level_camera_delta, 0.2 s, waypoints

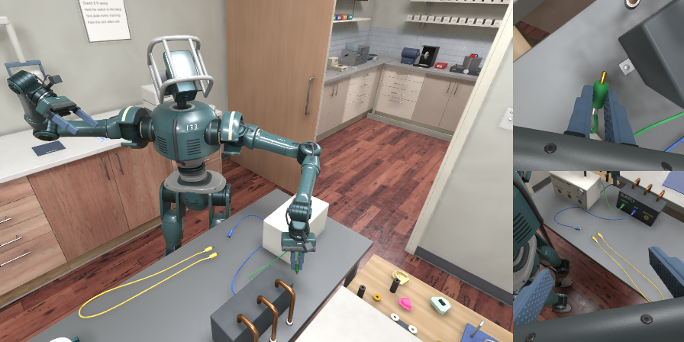R -555 376 863, 77 62 -12, 3 -22 -97, 110. L 158 788 659, 2 98 -20, -100 2 2, 14. Base. Camera 899, 1 53 85, 100 -2 0

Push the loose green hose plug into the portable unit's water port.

R500500500 L475471525507488495486 B500500500
